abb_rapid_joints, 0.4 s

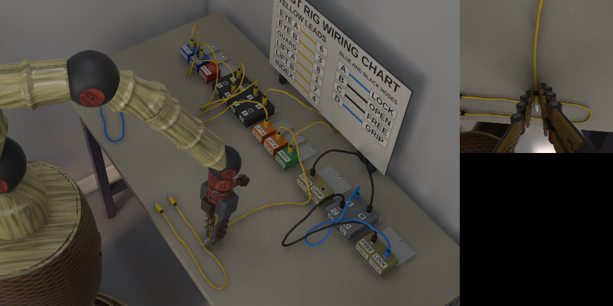R joints -1 2 80 65 -7 40 154, 501 -13 33, -12 -8 -99, 54 -84 0, 13. Torso joints 306. Base. Camera 378 -916 1502, 11 62 -78, 99 -17 1
MoveAbsJ [-0.9,2.0,79.6,64.7,-6.8,40.4,153.7], vmax, fine, tool0;
g_MoveTo 12.7;
Set_torso [306.0];
Set_base [0.0,0.0,0.0];

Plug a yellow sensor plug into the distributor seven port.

MoveAbsJ [-0.9,0.2,78.7,66.0,-6.6,42.1,153.4], vmax, fine, tool0;
g_MoveTo 0.0;
Set_base [-0.1,0.0,0.0];
